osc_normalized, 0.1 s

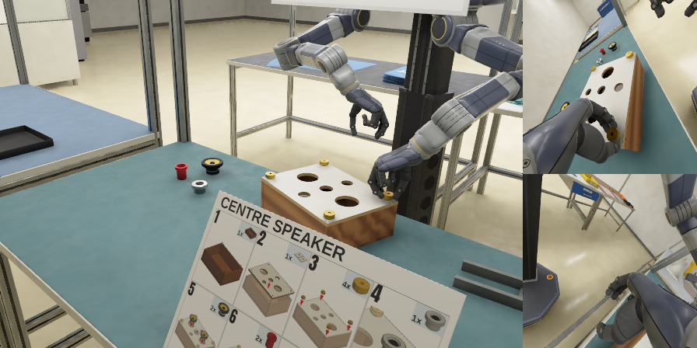R 345 163 1003, 0 0 -100, -67 74 0, 50, tips 14 14 124, 23 79 125, 6 80 125, -10 40 66, -22 39 59. L 487 391 937, 0 0 -100, -58 82 0, 18, tips 15 -29 124, 24 -62 126, 7 -62 125, -10 -43 56, -22 -42 51. Base. Camera 1299 1060 1433, -50 -76 -41, -84 55 1

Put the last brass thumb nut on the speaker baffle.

[0.002, -0.001, -0.001, 0.000, 0.000, 0.000, -0.06, 0.000, 0.000, 0.000, 0.000, 0.000, 0.000, 0.000, 0.000, 0.000, 0.000, 0.000, 0.000, 0.000, 0.000, 0.000, 0.001, -0.002, 0.003, 0.003, 0.004, -0.309, 0.93, 0.000, 0.000, 0.000, 0.000, 0.000, 0.000, 0.000, 0.000, 0.000, 0.000, 0.000, 0.000, 0.000, 0.000, 0.000, 0.000, 0.000, 0.000]
